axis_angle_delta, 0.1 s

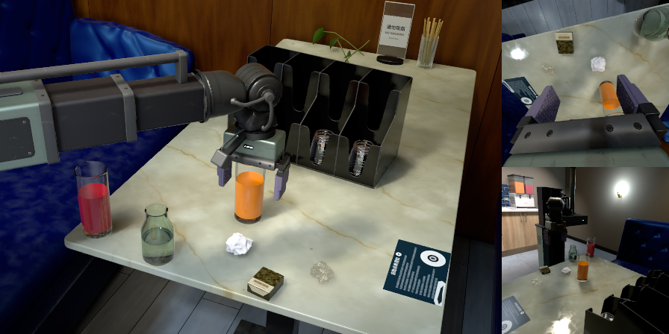R 478 -399 195, -1 0 -100, 0 100 0, 94. Base. Camera -345 -692 752, 81 29 -51, 37 -93 5

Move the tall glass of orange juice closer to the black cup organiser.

position: 4.9 1.7 0.0; rotation: 0.41 -0.90 0.16 0.4
base: 0.0 0.0 0.0
